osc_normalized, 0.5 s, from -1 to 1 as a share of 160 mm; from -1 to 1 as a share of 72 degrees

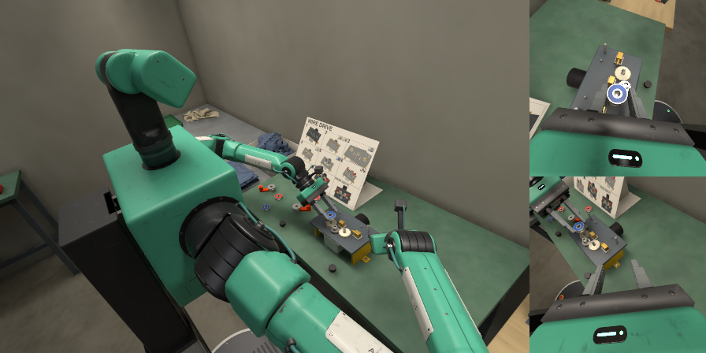R 493 -224 197, 41 62 -66, 83 -56 0, 50. L 500 1 140, 13 -72 -68, -99 -17 0, 38. Base. Camera -4 -575 851, 37 74 -56, 82 -54 -18

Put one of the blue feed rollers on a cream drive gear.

[-0.001, 0.002, 0.001, 0.000, 0.000, 0.000, 0.09, 0.002, -0.011, -0.030, 0.000, 0.000, 0.000, 0.47, 0.000, 0.000, 0.000]
